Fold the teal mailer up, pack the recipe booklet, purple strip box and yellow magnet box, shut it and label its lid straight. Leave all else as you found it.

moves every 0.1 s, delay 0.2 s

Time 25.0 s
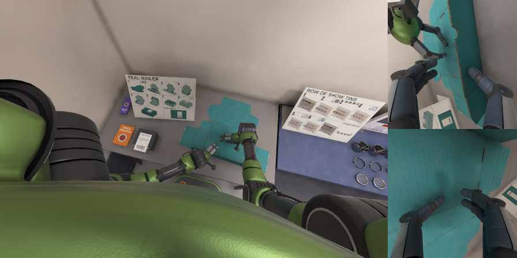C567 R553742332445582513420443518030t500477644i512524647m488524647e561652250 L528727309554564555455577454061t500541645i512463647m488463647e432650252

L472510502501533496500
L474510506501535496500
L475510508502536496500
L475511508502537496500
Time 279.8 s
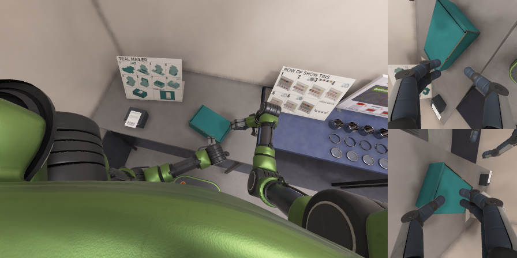C567 R559711341426567500433426499027t500477645i512521647m488521647e564649259 L524714316500571571500571429043t500531646i512470647m488471646e443653258

hold
hold
hold
hold
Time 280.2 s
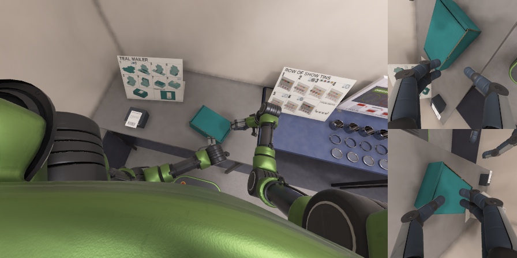C567 R561711340426567500433426500027t500477645i512521647m488521647e566649258 L525713316501571571500571429043t500531646i512470647m488471646e445653257

hold
hold
hold
L488500503
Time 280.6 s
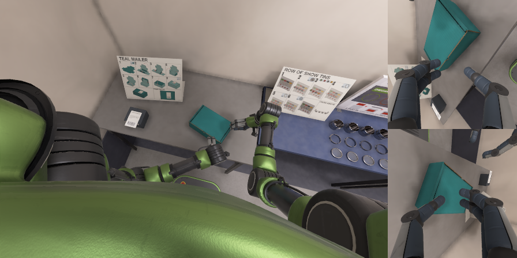C567 R560711341426567500433426499027t500477645i512521647m488521647e565649258 L525714316500571571500571429043t500531646i512470647m488471646e444653258

L477500507
L466501513
L462501518
L458503524
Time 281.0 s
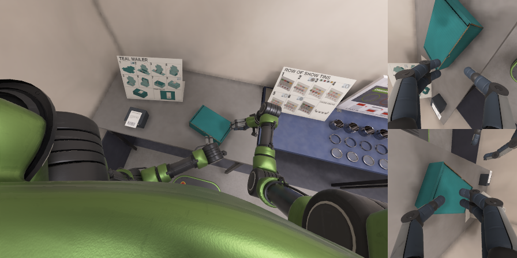C567 R560711341426567500433426500027t500477645i512521647m488521647e565649258 L520714317501571571500571429043t500531646i512470647m488471646e442652256

L456504530501500500500
L454504536502500500500
L451505540
L450505544503500500500
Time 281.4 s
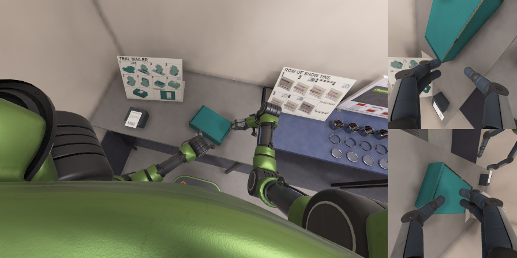C567 R560711341426567500433426500027t500477645i512521647m488521647e566649258 L506715327501571571500571429043t500531646i512470647m488471646e436651250

L448507547503501500500
L446507547504501500500
L444508546504501500500
L441509541505501500500
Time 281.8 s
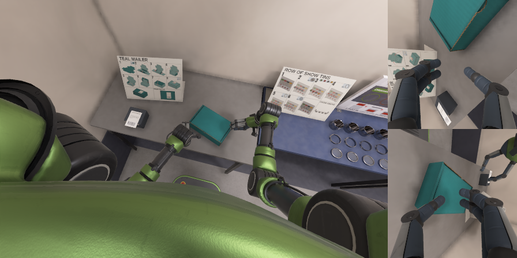C567 R560711341426567500433426500027t500477645i512521647m488521647e566649258 L488717343502569572500572431043t500531646i512470647m488471646e439651244

L440509535506502500500
L438510525508502500500
L436510516509502500500
L434511505509502500500
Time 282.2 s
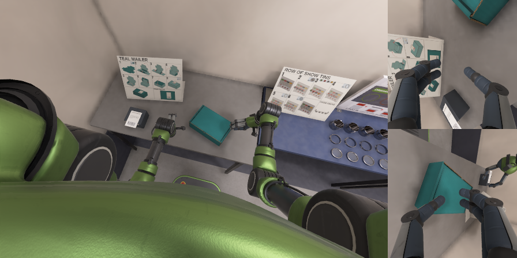C567 R560711340426567500433426500027t500477645i512521647m488521647e566649258 L468720357505565576499576435043t500531646i512470647m488471646e447651243

L433511495510503500500
L433512485511504500500
L433512477512504499500
L434513471513504499500
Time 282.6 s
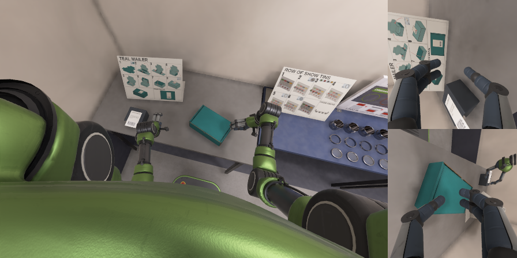C567 R560711340426567500433426500027t500477645i512521647m488521647e566649258 L445724359509556583497583444043t500531646i512470647m488471646e454651242

L435512468514504499500
L437512467514504499500
L440512468514504499500
L444512472514504499500
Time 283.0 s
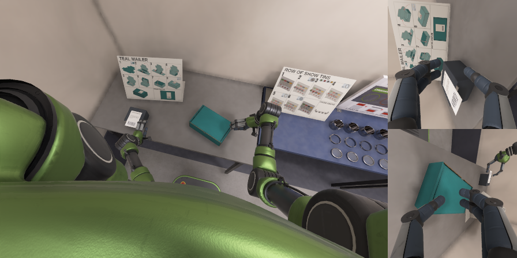C567 R560711341426567500433426499027t500477645i512521647m488521647e566649258 L422728349515542590496591458043t500531646i512470647m488471646e462651245

L449511476513504499500
L454509483513504499500
L461507488511504499500
L474504494508503500500
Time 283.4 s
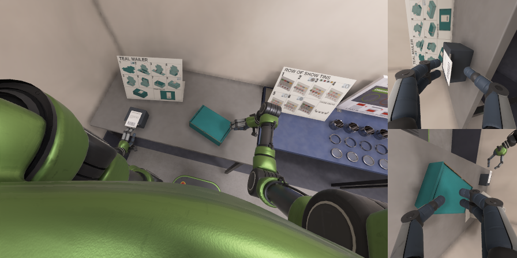C567 R560711341426567500433426500027t500477645i512521647m488521647e566649258 L403732340521526594496597474043t500531646i512470647m488471646e457653257

L488502497
hold
hold
hold
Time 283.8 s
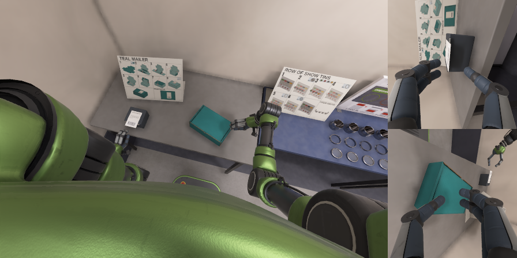C567 R561711340426567500433426500027t500477645i512521647m488521647e566649258 L395734338524517596496599484043t500531646i512470647m488471646e445653263

hold
hold
L500500500
hold
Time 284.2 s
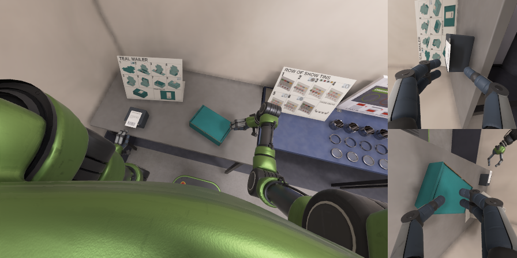C567 R560711341426567500433426500027t500477645i512521647m488521647e566649258 L395734338524517596496598483043t500531646i512470647m488471646e444653263

hold
hold
L503499511t500496500i500504500m500503501
L506499522t500495500i500505500m500504501
L508499530t500495500i500505500m500504500
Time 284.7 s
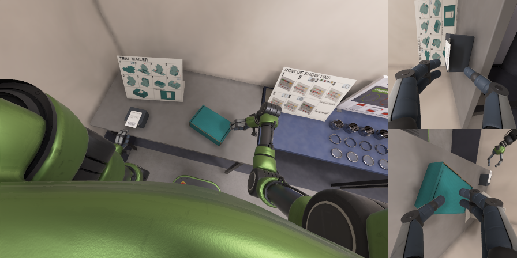C567 R560711341426567500433426500027t500477645i512521647m488521647e566649258 L395734338524517596496598483043t500531646i512470647m488471646e445653263

L508500529t500495500i500505500m500506500
L507500525t500499500i500501500m500502500
L506500519t500494498i500505499m500506499
L504499511t500498500i500502500m500502500
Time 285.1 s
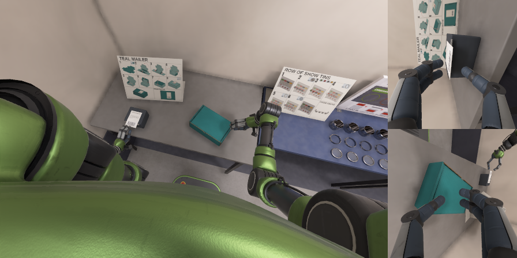C567 R560711341426567500433426500027t500477645i512521647m488521647e566649258 L397734347524517596495598483033t500526646i512475647m488475647e443652265

Lt500493498i500505499m500506499
Lt500500501i500501500m500500501
hold
Lm500498500
